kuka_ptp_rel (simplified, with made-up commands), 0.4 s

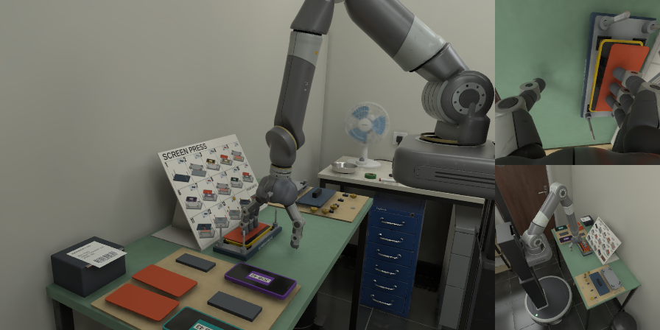R joints -22 43 -7 128 35 6 -18, 466 106 46, 10 0 -100, 99 -2 10, 121, tips 0 -73 176, 30 71 178, 0 72 178, -30 71 178. Torso joints 877. Base. Camera 89 968 481, 46 -85 -24, -88 -48 2

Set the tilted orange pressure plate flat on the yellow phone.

PTP_REL {A1 0.21, A2 -0.30, A3 0.60, A4 0.92, A5 0.36, A6 -0.91, A7 0.23}
GRIP(118.8)
SET_middle({middle_x 0.0, middle_y -1.7, middle_z -0.4})
